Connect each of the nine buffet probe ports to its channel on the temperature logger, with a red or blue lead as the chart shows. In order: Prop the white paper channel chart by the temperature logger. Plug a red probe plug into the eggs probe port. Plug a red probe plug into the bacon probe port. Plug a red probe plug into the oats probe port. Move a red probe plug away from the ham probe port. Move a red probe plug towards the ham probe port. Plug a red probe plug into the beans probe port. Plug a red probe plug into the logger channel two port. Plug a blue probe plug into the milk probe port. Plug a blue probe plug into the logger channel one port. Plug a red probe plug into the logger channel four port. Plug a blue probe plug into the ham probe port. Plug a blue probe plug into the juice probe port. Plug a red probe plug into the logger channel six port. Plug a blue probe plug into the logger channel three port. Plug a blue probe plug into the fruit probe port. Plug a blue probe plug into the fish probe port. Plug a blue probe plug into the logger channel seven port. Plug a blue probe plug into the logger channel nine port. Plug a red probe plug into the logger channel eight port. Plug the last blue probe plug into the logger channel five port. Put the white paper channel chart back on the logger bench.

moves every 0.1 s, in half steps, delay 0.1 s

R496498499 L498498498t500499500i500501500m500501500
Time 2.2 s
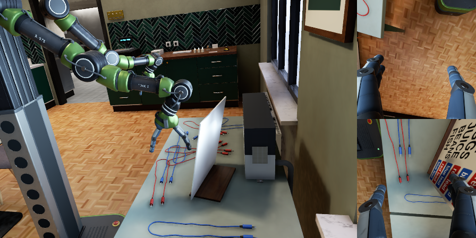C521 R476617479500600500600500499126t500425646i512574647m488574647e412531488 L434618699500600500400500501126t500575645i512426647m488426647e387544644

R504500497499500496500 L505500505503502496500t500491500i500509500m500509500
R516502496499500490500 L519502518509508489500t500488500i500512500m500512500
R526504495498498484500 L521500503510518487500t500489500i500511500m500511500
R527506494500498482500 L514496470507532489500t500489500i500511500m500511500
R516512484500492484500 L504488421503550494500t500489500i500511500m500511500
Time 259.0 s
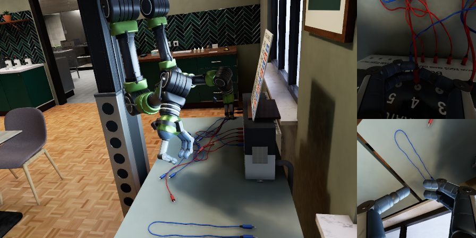C521 R487602425513599491564498577024t500479629i512520630m488520631e447577512 L552630562506598480533517593004t500511627i512490629m488490631e478576614

hold
hold
hold
hold
hold
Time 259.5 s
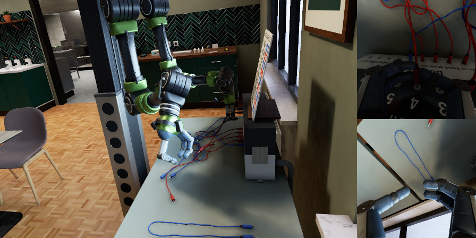C521 R486602425513599491564498577024t500479629i512520630m488520631e447577512 L553630561507598480532517593005t500511627i512490630m488490631e479576614

L506500501501500504500
L514502499502502508500
L518502498
L518502496
L518500496
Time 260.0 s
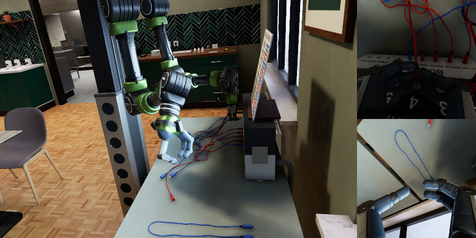C521 R486602425513599491564498577024t500479629i512520630m488520631e447577512 L555631561503598480533518593005t500511627i512490630m488490631e481575612

L518498496
hold
L508496500t500491495
Lt500490494i500508496m500510494
Lt500488493i500509495m500511493
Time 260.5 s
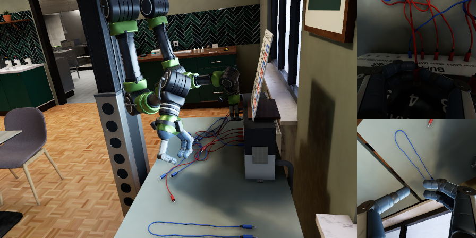C521 R486602426514599491564498577024t500479629i512520630m488520631e447577512 L557631561503598481533518593005t500511627i512490630m488489631e483575610

Lm500512493
hold
Lt500487491i500511494m500513492
L512496497t500485490i500512493m500515491
L520496496
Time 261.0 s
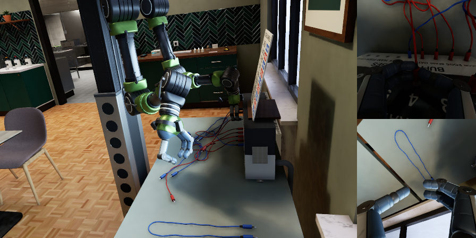C521 R486602425513599491564498577024t500479629i512520630m488520631e447577512 L557631561503598481533517593004t500511627i512490630m488489631e484575610

L527494492
L529494492
L531492491
L531490491
hold
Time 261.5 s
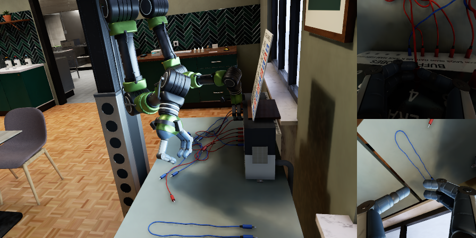C521 R486602426514599491564498577024t500479629i512520630m488520631e447577512 L560631560502598481533517593003t500510627i512490630m488490631e486574608

L523496493
hold
L523498493
L515498495
L506500499t500487492i500511494m500514492
L498502500t500489493m500513493
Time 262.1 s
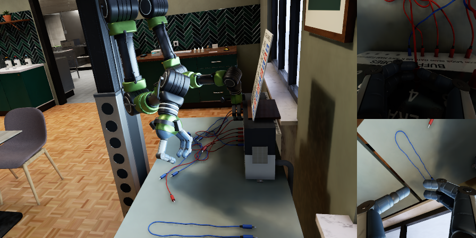C521 R486602426514599491564498577024t500479629i512520630m488520631e447577512 L560631560502598481533517593003t500510627i512490629m488490631e486574608

L493502504t500490494i500510495m500512493
L491502504t500492495i500508496m500510494
Lt500494497i500506497m500508495
Lt500497499i500504499m500506497
Lt500499501i500502500m500504498
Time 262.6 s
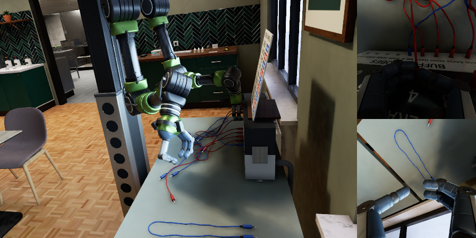C521 R487602425513599491564498577024t500479629i512520630m488520631e447577512 L559631560503598480533518593003t500510627i512490630m488490631e485574609

hold
Li500502499
Lt500499500i500501499m500503498
L498500502t500503501i500497500m500498499
L500498502t500508501i500492500m500492499
Lt500509501i500491500m500491499
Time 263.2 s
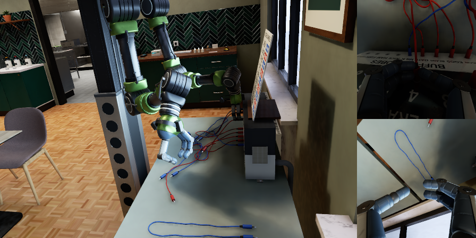C521 R486602425513599491564498577024t500479629i512520630m488520631e447577512 L559631560503598480533518593006t500512628i512489630m488489631e485574609

Lt500507501m500492500
Lm500496500
Lt500501500
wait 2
R515518501500496500500 L489476504
R531540500502490500500 L477454509
